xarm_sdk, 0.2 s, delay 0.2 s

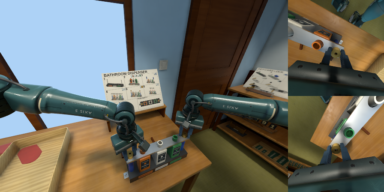R 442 -251 149, 1 0 -100, 45 89 0, 28. L 368 22 148, -1 -1 -100, -45 89 -1, 28. Base. Camera 120 -10 545, 88 -9 -46, -11 -99 0
right.set_servo_cartesian([442.0, -251.2, 148.7, 179.9, 0.5, 153.4])
right.set_gripper_position(213)
left.set_servo_cartesian([368.3, 21.8, 148.2, -179.7, -0.8, -153.0])
left.set_gripper_position(214)
base.move(0.0, 0.0, 0.0)

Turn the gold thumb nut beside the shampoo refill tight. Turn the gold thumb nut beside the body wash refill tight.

right.set_servo_cartesian([442.1, -251.9, 148.6, 179.9, 0.5, 102.3])
right.set_gripper_position(3)
left.set_servo_cartesian([369.2, 22.1, 148.1, -179.2, -0.2, -201.8])
left.set_gripper_position(0)
base.move(0.0, -0.1, 0.0)
